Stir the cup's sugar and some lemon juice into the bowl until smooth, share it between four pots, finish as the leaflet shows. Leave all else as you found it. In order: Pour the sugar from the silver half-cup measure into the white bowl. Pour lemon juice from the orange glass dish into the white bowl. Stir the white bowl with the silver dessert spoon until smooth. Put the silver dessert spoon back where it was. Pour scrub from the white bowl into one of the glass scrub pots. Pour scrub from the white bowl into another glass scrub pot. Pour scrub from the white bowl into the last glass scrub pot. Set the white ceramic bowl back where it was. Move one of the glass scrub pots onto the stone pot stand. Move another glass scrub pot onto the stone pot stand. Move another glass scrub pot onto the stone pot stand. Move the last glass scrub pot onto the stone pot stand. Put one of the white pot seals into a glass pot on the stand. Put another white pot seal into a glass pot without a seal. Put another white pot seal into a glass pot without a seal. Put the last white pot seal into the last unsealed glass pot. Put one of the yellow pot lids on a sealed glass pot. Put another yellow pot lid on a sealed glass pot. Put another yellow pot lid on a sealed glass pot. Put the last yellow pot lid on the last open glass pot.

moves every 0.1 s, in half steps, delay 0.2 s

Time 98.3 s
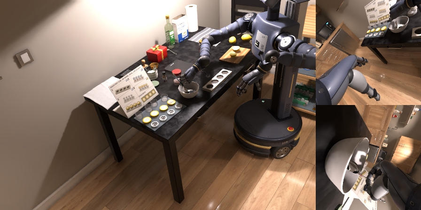C539 R499761623412545516483502401000t518539606i519550607m507545562r490543556l478542551e562738715 L596738553500600500599500510096t515512623i521394624m504394625r487393622l472396602e697705542

R544502472
R553502498
R550500524e496506530
R536504542
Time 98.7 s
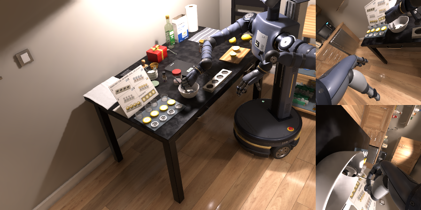C539 R504761615412545516483502401000t517539606i519551607m507545562r490543556l478542551e563739710 L595738553500600500599500510096t515512623i521394624m504394625r487393622l472396602e697705542

R520504551
R498502556
R479500553
R455500535
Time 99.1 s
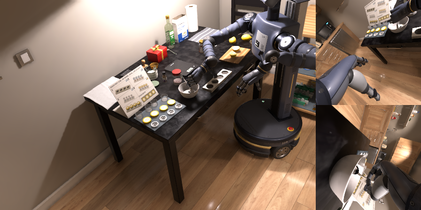C539 R512761622412544515483501401000t518539606i519550607m507545562r490543556l478542551e562741718 L596738553500600500599500510096t515512623i521394624m504394625r487393622l472396602e697705542

R443500511
R448498483
R463498460
R479500445
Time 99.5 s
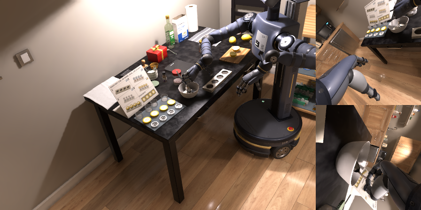C539 R502761629412545516483502401000t519539606i519550607m507545562r490543556l478542551e561739722 L596738553500600500599500510096t515512623i521394624m504394625r487393622l472396602e697705542

R493500442e506486443
R519500447e508492450
R543500458
R558500485
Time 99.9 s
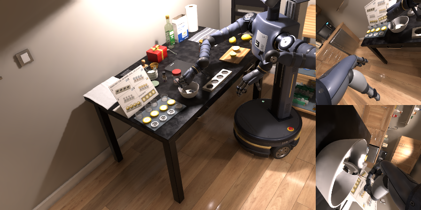C539 R498761619412545516483502401000t518539606i519551607m507545562r490543556l478542551e562738713 L596738553500600500599500510096t515512623i521394624m504394625r487393622l472396602e697705542

R560500515
R546500540
R530500550
R515500533
